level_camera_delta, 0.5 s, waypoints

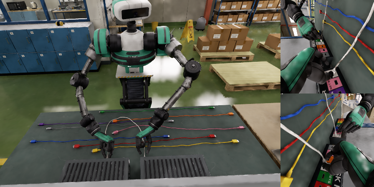R -201 749 466, 3 70 -71, 100 -1 3, 0, tips 16 36 124, 17 57 126, 7 44 63, -10 42 56, -22 42 51. L -6 731 476, 1 70 -71, 100 -1 1, 11, tips 16 -28 124, 15 -65 125, 7 -43 74, -10 -40 66, -21 -39 60. Base. Camera 795, -2 59 81, 100 3 0

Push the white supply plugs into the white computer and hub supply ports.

R500501494500500500500t503519493i503480491m500500500r500500500l500500500 L500500500500500500501t500500500i500500500m500500500r500500500l500500500 B500500500
